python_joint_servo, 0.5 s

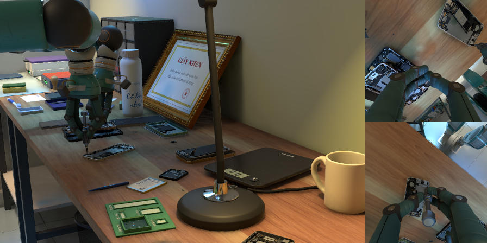R joints 111 50 -82 102 91 -81 -52, 488 -69 65, 0 0 -100, -62 78 0, 4, tips 0 -11 145, 12 10 146, -12 11 146. L joints 100 38 -64 66 -84 96 -89, 552 70 52, -28 -13 -95, -70 -65 29, 0, tips 0 5 145, 12 -3 147, -12 -5 146. Torso joints 383. Base. Camera 172 -1256 391, 43 87 -25, 90 -45 -2
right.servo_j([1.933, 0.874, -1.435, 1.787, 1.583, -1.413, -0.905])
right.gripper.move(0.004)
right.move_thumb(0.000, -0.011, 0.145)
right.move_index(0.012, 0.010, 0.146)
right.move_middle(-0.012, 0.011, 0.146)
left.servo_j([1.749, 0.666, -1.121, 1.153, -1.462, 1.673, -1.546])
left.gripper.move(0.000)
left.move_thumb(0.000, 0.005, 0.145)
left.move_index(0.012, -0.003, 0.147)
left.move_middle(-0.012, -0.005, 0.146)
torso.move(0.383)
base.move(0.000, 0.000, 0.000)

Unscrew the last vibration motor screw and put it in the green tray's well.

right.servo_j([1.937, 0.875, -1.433, 1.790, 1.586, -1.419, -0.900])
right.gripper.move(0.000)
right.move_thumb(0.000, 0.010, 0.134)
right.move_index(0.012, -0.006, 0.138)
right.move_middle(-0.012, -0.008, 0.137)
left.servo_j([1.750, 0.666, -1.121, 1.154, -1.462, 1.674, -1.546])
left.move_thumb(0.000, 0.003, 0.144)
left.move_index(0.012, -0.001, 0.146)
left.move_middle(-0.012, -0.004, 0.145)
